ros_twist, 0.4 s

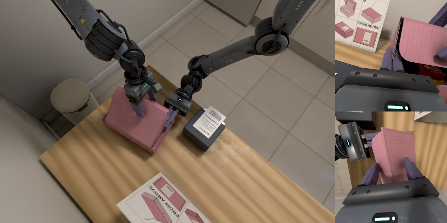R 405 -35 932, 18 28 -94, 98 -11 16, 71. L 422 44 874, 100 -9 0, -9 -100 2, 6. Base. Camera 658 149 1595, -37 -15 -92, -44 90 3

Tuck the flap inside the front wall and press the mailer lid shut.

right_twist: {linear: {x: 0.047, y: -0.007, z: -0.033}, angular: {x: 0.06, y: 0.47, z: 0.00}}
right_gripper: {position: 0.070}
left_twist: {linear: {x: 0.000, y: 0.000, z: 0.000}, angular: {x: 0.00, y: 0.00, z: 0.00}}
left_gripper: {position: 0.016}
cmd_vel: {linear: {x: 0.000, y: 0.000}, angular: {z: 0.000}}
